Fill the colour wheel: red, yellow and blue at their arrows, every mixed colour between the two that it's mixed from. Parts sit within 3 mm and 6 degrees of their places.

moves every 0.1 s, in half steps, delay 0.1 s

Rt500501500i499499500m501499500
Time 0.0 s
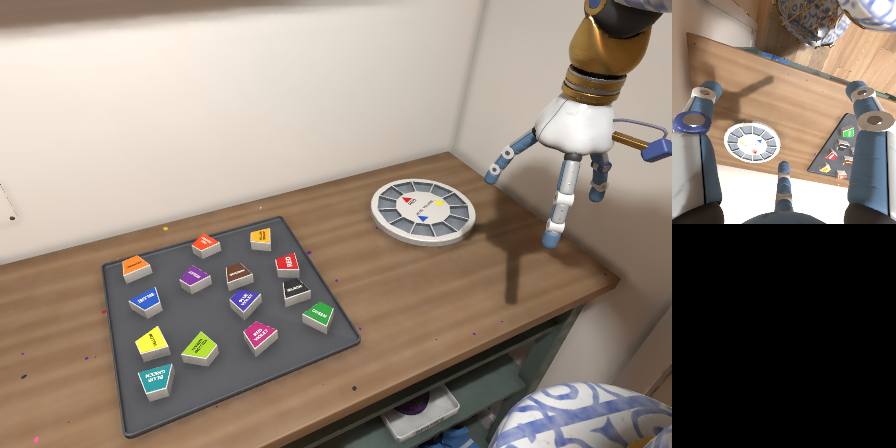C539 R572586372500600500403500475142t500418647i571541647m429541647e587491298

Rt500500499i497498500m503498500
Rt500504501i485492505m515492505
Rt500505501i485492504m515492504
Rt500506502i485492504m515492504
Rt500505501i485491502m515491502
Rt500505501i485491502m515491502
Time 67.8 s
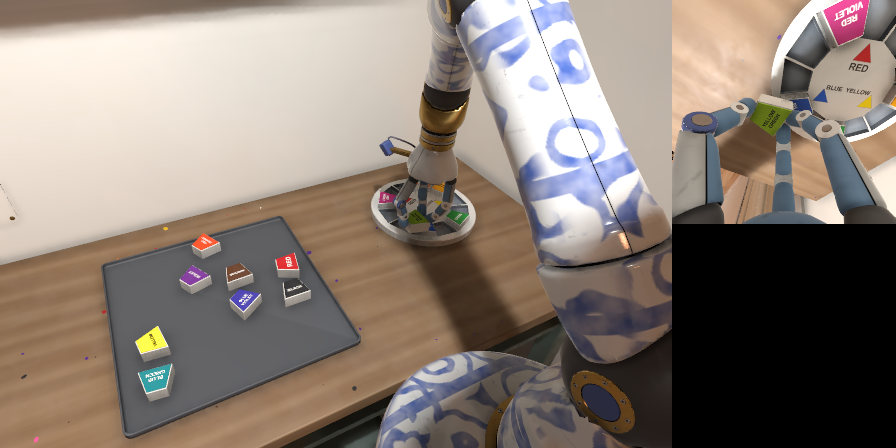C539 R549629421499600499592501538028t500456648i509505648m490505649e535519357

R591498563502558500500
R581500559502552500500
R567500548502544500500
R550502535502534500500
R533506524502522500500
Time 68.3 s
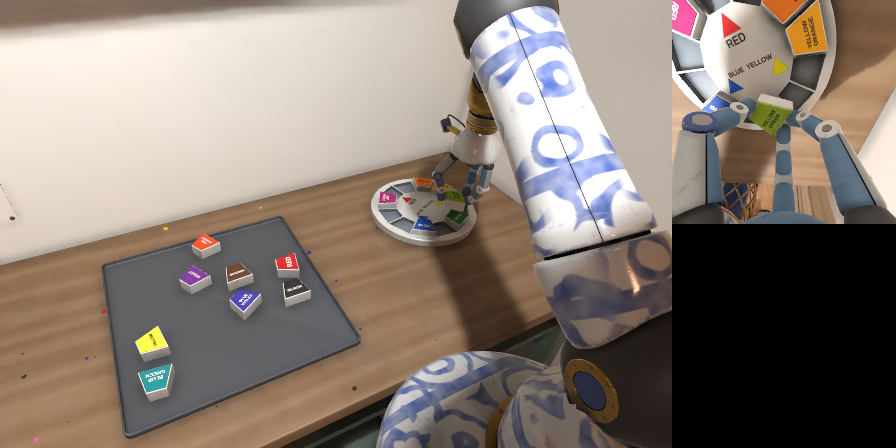C539 R568629435499600499600501496028t500456648i509505648m490505649e542528366

R521508514500514500500
R512508508
R505506505502502500500
R500506502
R500506500
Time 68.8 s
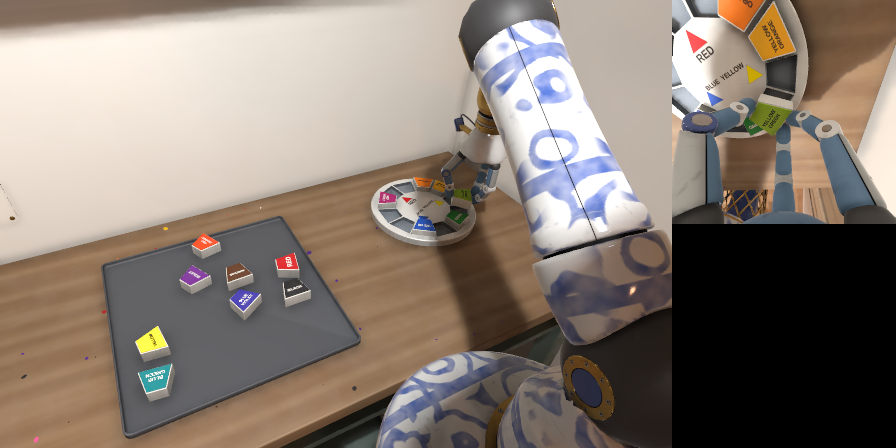C539 R573631438499600500599501487028t500456648i509505648m490505649e545532370

R500504498
hold
hold
hold
R502502502498500498500
R505504503497500496500
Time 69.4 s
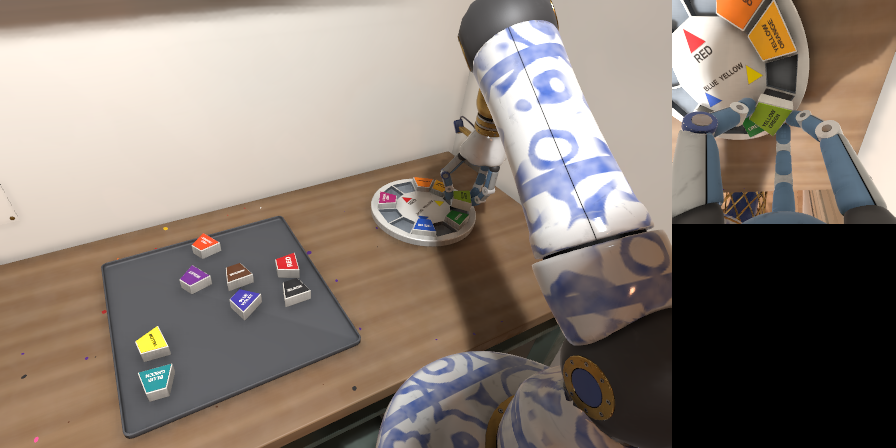C539 R572632438499600500599501487028t500456648i509505648m490505649e545533370

R504508501
R502512500
R500516500
R500516500
R500514500
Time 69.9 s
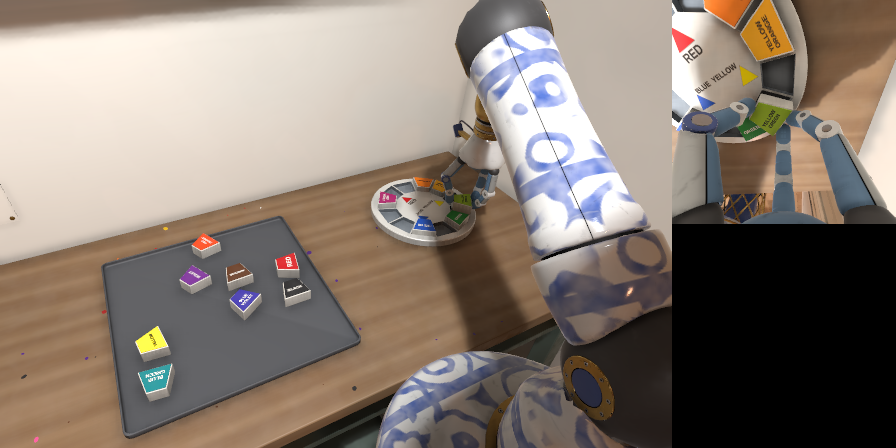C539 R573635438500600499599500487028t500456648i509505648m490505649e545535371

R500510500
R500510500
R500510500
R500506500
R500502500
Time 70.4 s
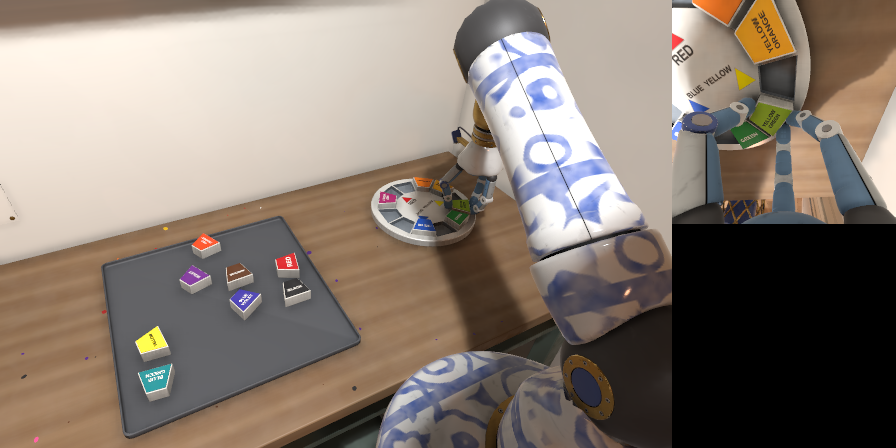C539 R573638438500600499599499487028t500456648i509505648m490505649e545536372

hold
hold
Rt500487500i503502500m497502500
Rt500486500i504502500m496502500
Rt500486500
Rt500493499i502501500
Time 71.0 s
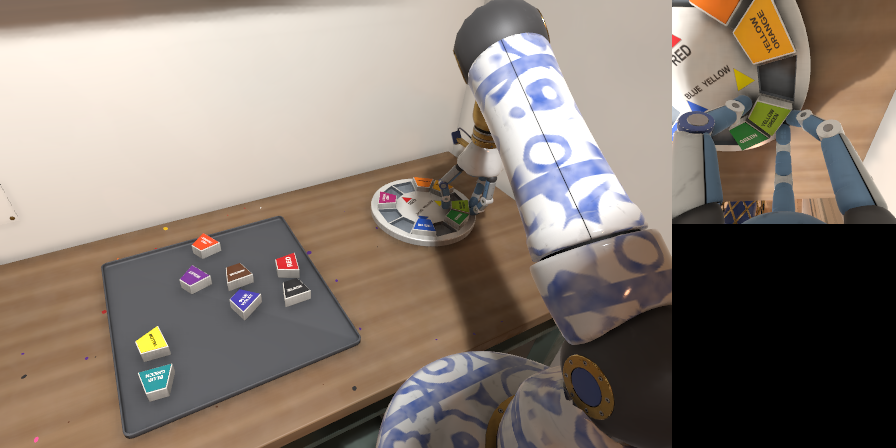C539 R573638438500600499599500487036t500447648i511506648m489506648e545536372

Rt500500499i499500500m500500501
Rt500503499m501499500
Rm502499500
Rt500502500m503499500
hold
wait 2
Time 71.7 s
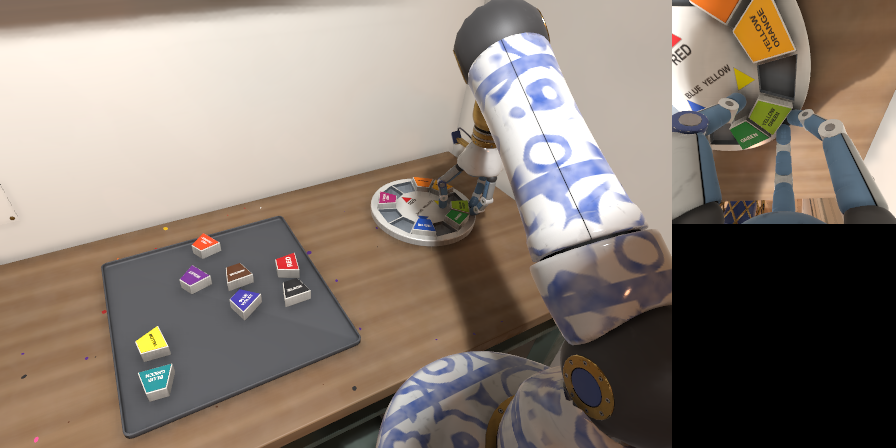C539 R573638438500600499599500487038t500444647i511507648m489506649e545536372

hold
Rm499500500
Rm497501500
Rm496501500
R502488500m495501500
R502476498
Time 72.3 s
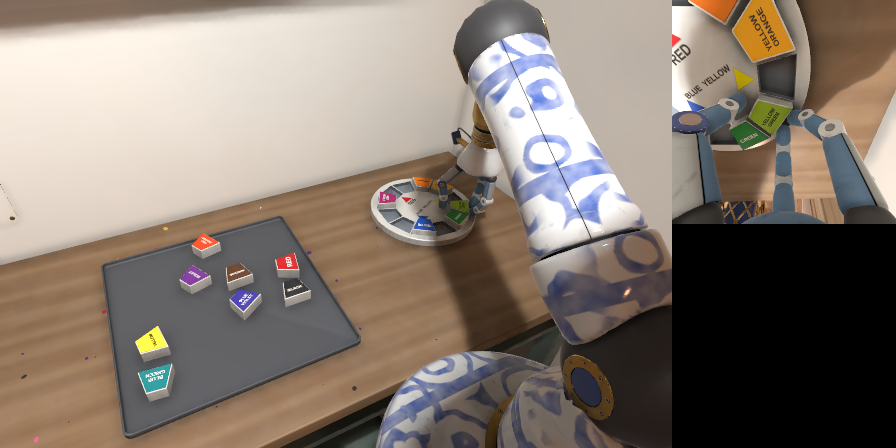C539 R573637438500600499599500487039t500444647i511507648m487506649e545536372

R493470493500498500500t500501500i501500499m499501499
R480470490500496500500t500502500i501501499m501501499
R455476479500494500500i502501500
R432484467500492500500t500502500i502501500m501501499e454468467
R409492455500488500500i501501499e443468459
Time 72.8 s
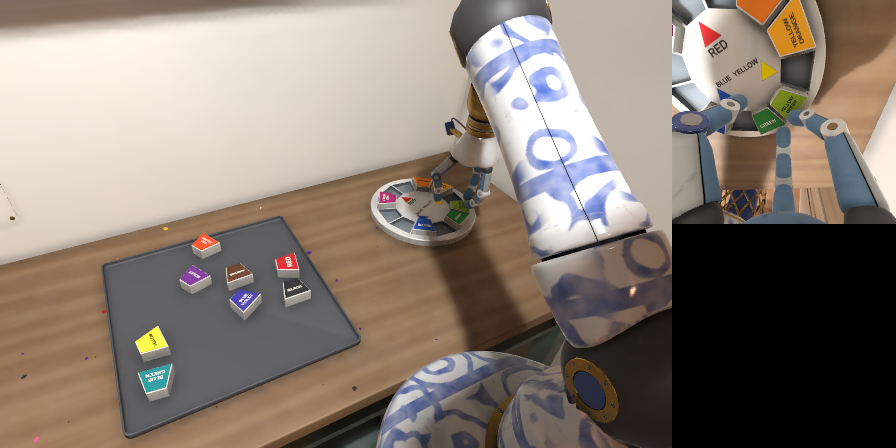C539 R564631433500600499600500491040t500446647i513507648m487507648e539529366

R391498447500486500500
R384500444498486500500
R384500444498486500500
R384500444500486500500
R384498442500484500500
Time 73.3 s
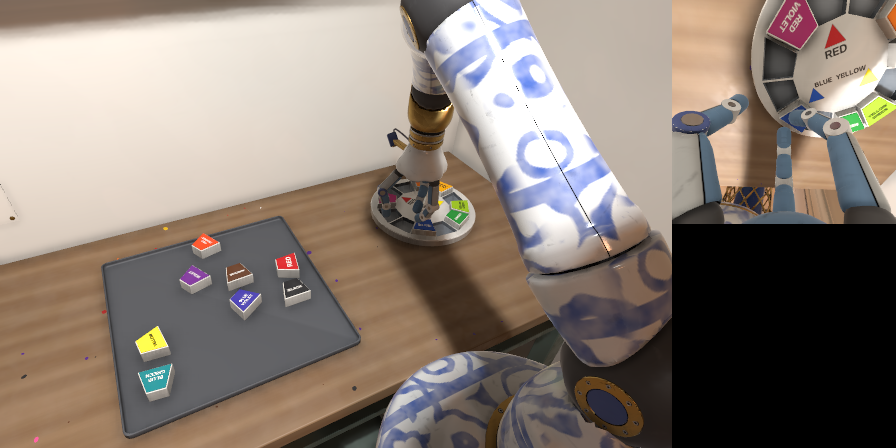C539 R537631420501600500600499503039t500447647i513508646m487508647e527522355

R384500444498484502500
R385500446498486502500
R384500444500486500500
R384500444500486500500
R395500448500486502500
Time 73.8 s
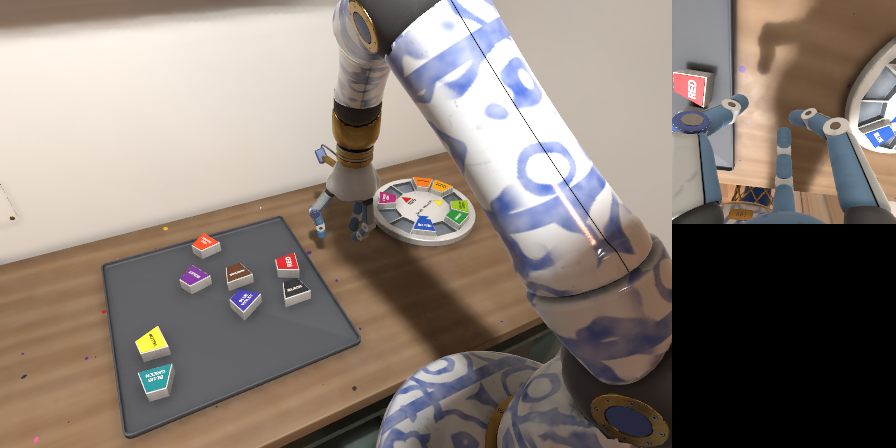C539 R506631404501600500598499517039t500447647i513508646m487508647e515518341

R410500457500488502500
R430502467500492500500
R450506476498494500500
R471508486
R486508493500498502500
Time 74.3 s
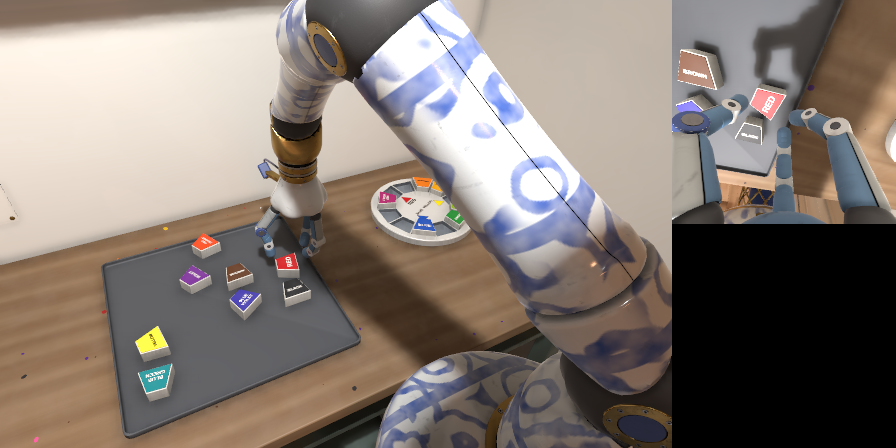C539 R485632394500600500597500526039t500447647i513508646m487508647e507520332

R495508497
hold
R500502500
hold
hold
hold
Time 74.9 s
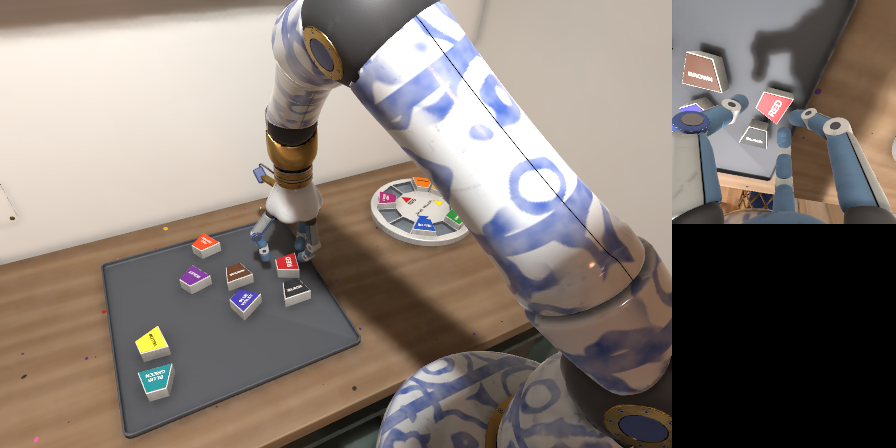C539 R485633394500600500597500526039t500447647i513508646m487508647e506520332

R503502504
R503506504
R502510502
R502514500e490512502
R500520500
R500522500
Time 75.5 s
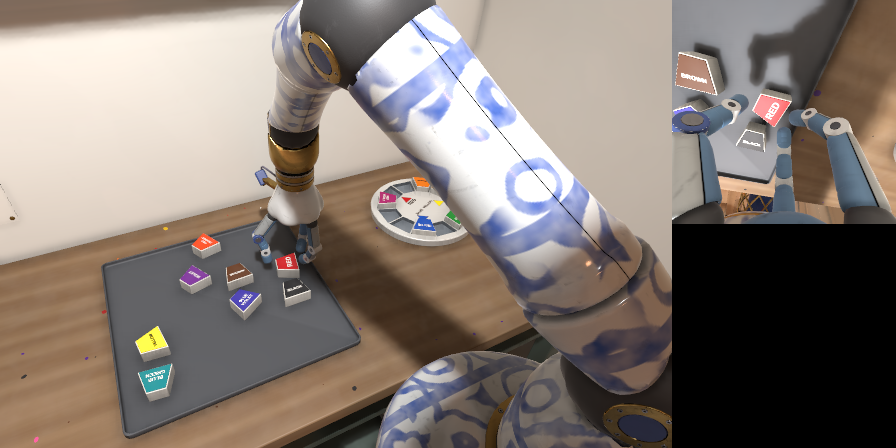C539 R485636394500600500597500526039t500447647i513508646m487508647e505522333

R500518502
R500512500
R500506500
hold
hold
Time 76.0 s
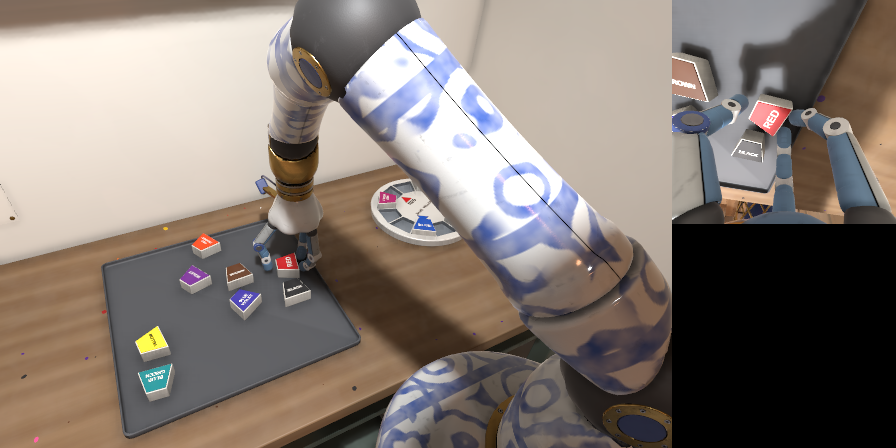C539 R485639394500600500597500526039t500447647i513508646m487508647e504524334

hold
Rt500512500i497498500m504498500
hold
Rt500512500i497498500
Rt500511499i497497500m503497500
Rt500512498
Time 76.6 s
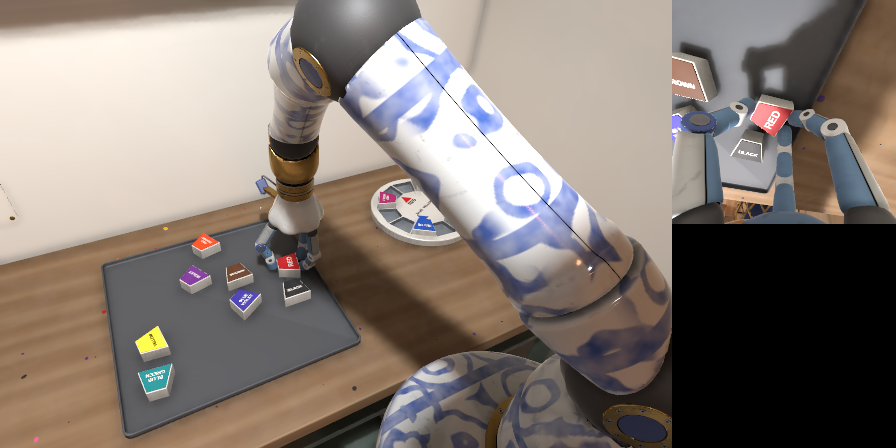C539 R485639394500600500597500526031t500456647i511507647m489507647e504524334

Ri498496500m502495500
Ri498494500m503493499
Ri499493499m504491497
Ri498491498m505489495
hold
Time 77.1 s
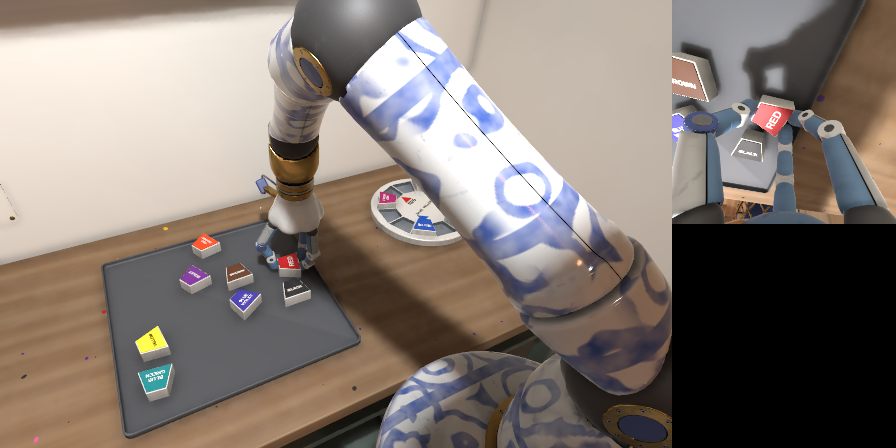C539 R485639394500600500597500526029t500458647i511508649m490507649e504524334

R500502500
hold
R500498500
R500488500
R500474500
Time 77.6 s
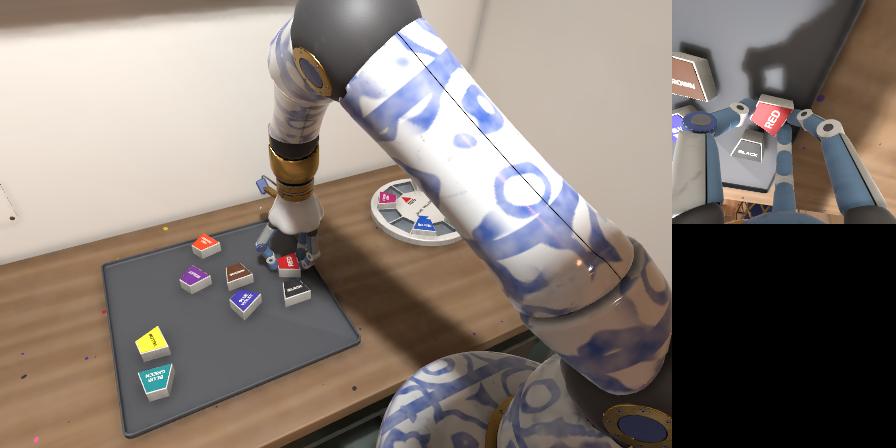C539 R485639394500600500597500526028t500457647i511506649m491506648e504524334

R502462500
R503458504500496500500
R511466512500486498500
R517478525500476498500
R531488541498460500500
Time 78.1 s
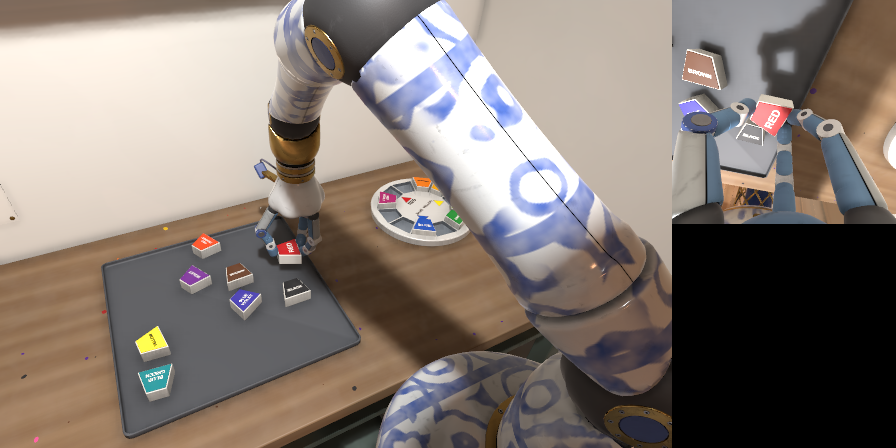C539 R486630396500600500595500531028t500457647i511506649m491506648e507519332

R542494557500442500500
R554498573500426500500
R560500582500416500500
R565500587500412500500
R567498586500410500500
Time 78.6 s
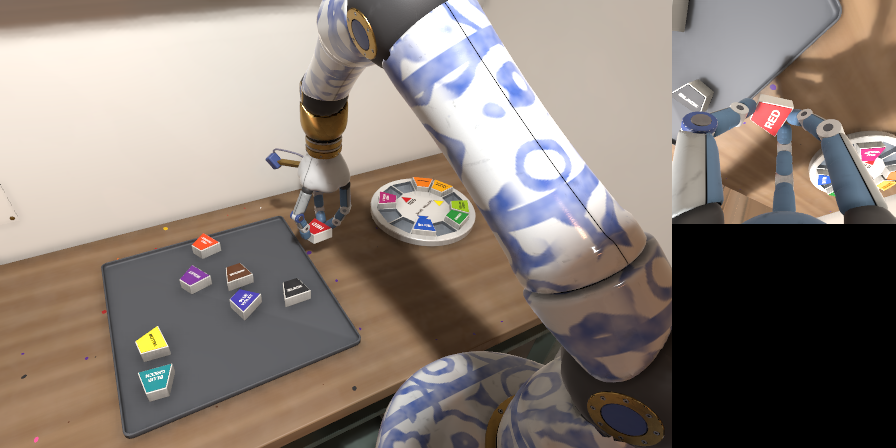C539 R499629414500600500557500582028t500457647i511506649m491506648e519522350

R565500587500410500500
R565500589500408500500
R565500587500408500500
R564498585500410500500
R559500580500418500500
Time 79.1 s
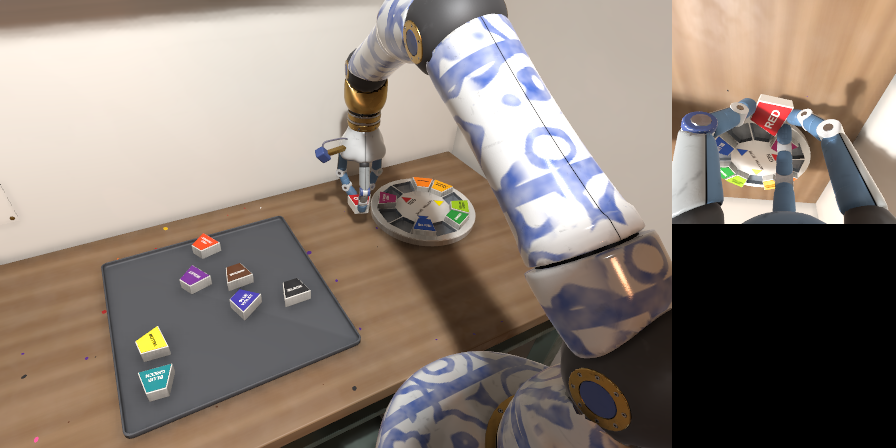C539 R515629436500600499484501599028t500457647i511506649m491506648e531531364

R551500571500426502500
R540502557502440502500
R531504543502454500500
R520506529502468500500
R512508520500480500500
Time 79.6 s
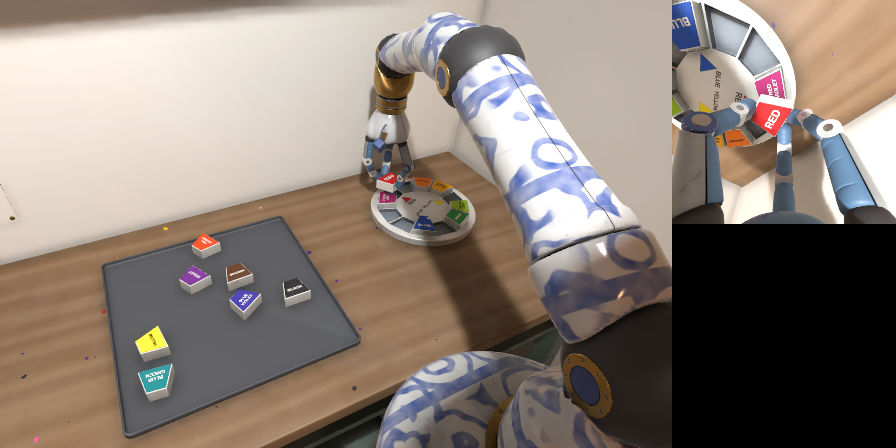C539 R529630454500600500427500568028t500457647i511506649m491506648e543547376

R508508511500490500500
R503510504
R500506500502498500500
R500506500
hold
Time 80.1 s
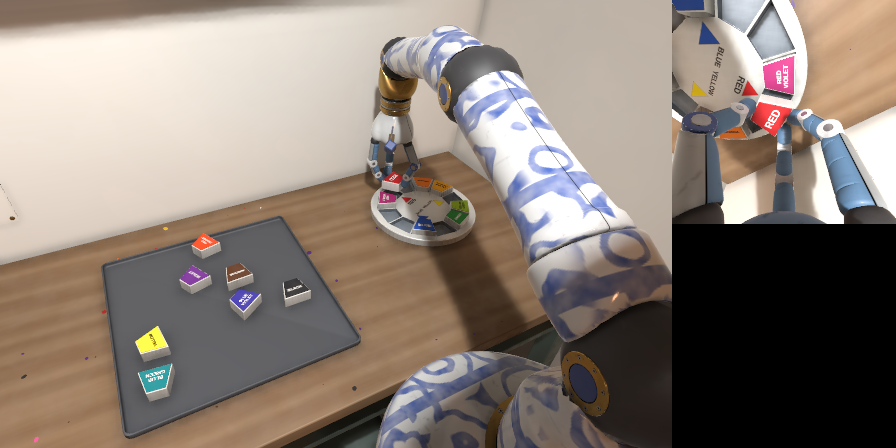C539 R530632456500600500422500563028t500457647i511506649m491506648e544550378

hold
hold
R498498498499500504500
R498500498497502507500
R500506500
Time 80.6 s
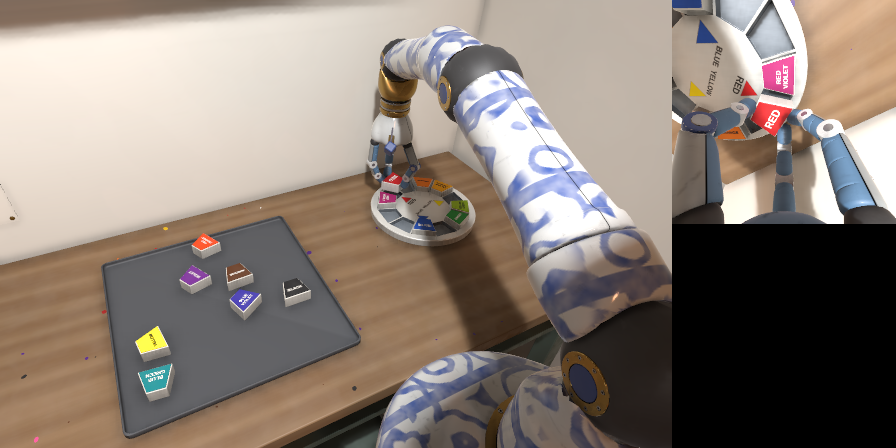C539 R530632456499600500422499563028t500457647i511506649m491506648e544550378

R500512500498500502500
R500514500
R500514500
R500514500
R500512500
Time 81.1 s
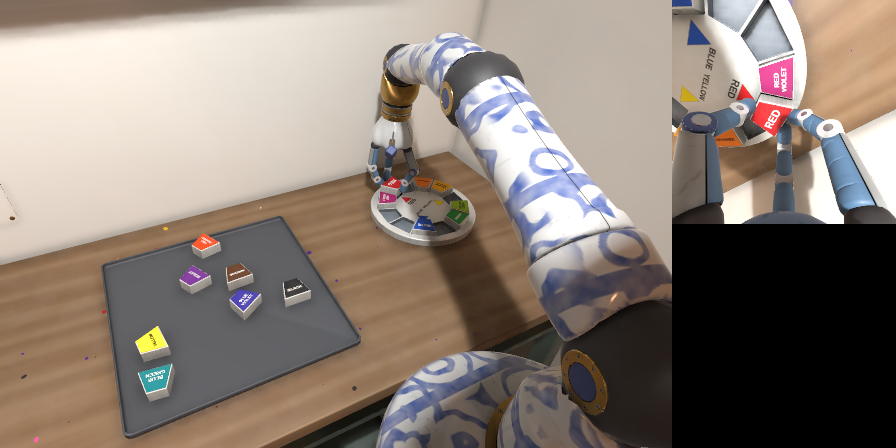C539 R530635456496600499422498563028t500457647i511506649m491506648e545552379

R500510500
R500510500
R500508498
hold
hold
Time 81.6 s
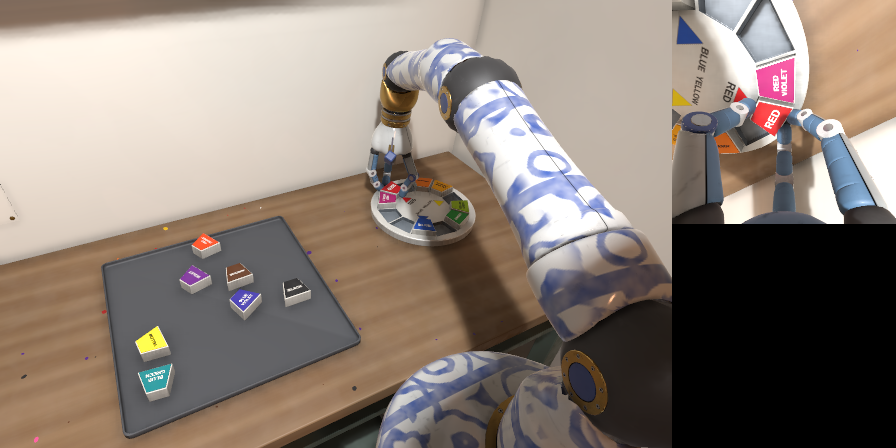C539 R530638456496600499422498563028t500456647i511505649m491506648e545553379

hold
Rt500487500i503503500m496502500
Rt500486500i502504500
Rt500486500i502505500
Rt500492499i503503500m497503500
Rt500501499i502500499m499501499
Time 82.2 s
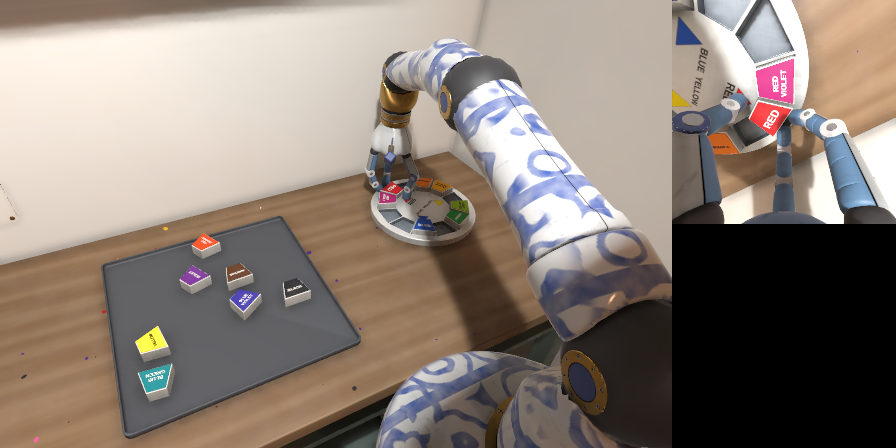C539 R530638456496600499422498563041t500444648i513509649m488507648e545553379

Rt500505500i501499499
Rt500506500i499498499
Ri499499499
hold
hold
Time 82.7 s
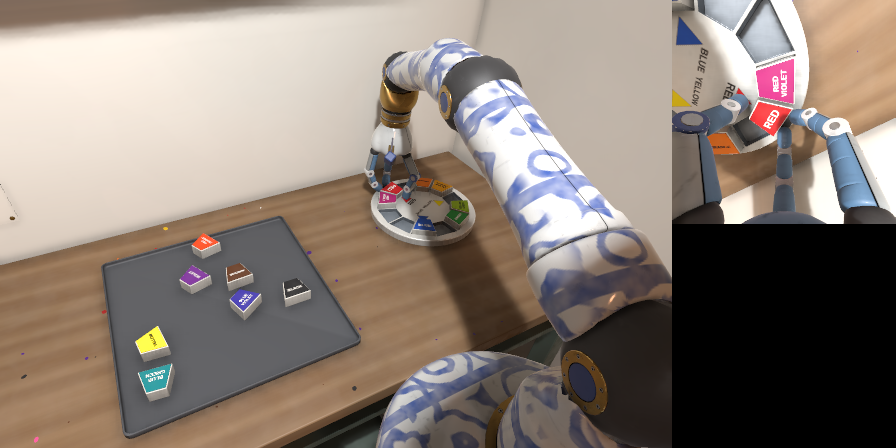C539 R530638456496600499422498563040t500447647i513508647m487508647e545553379

R498488502
R496476501
R492470491
R484470481
R468476462500498498500
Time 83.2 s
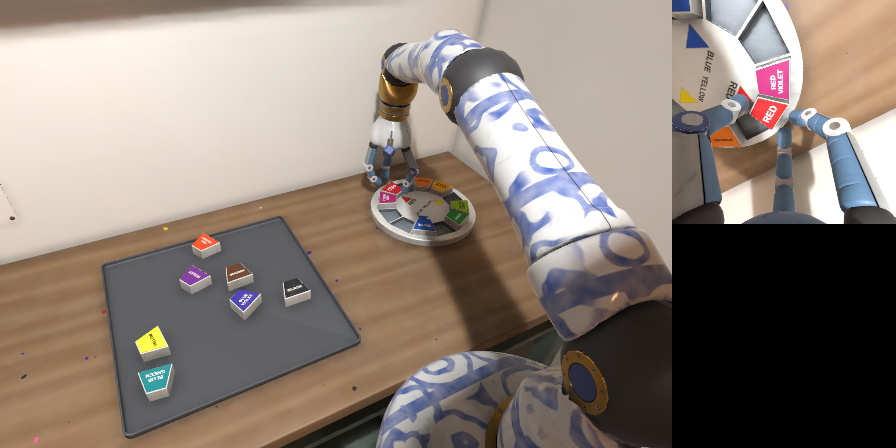C539 R528633455496600499422498563040t500447647i513508647m487508647e544551378

R451486443500496498500
R435494423500494500500
R427496413500494500500e453430448
R422498408500494498500e450440445
R420500406500494498500
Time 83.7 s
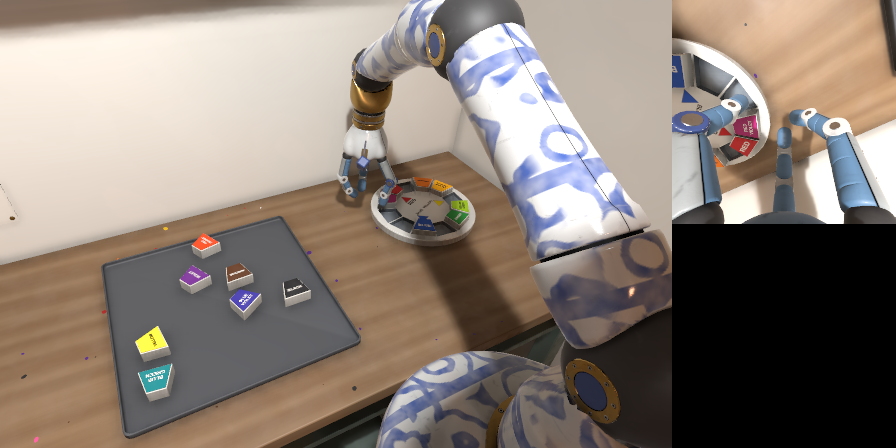C539 R513631436497600500420498560040t500447647i513508647m487508647e536533368

R420500406500494498500
R420498406500494500500
R420500406498494500500
R420500408498494498500
R420500408500494498500
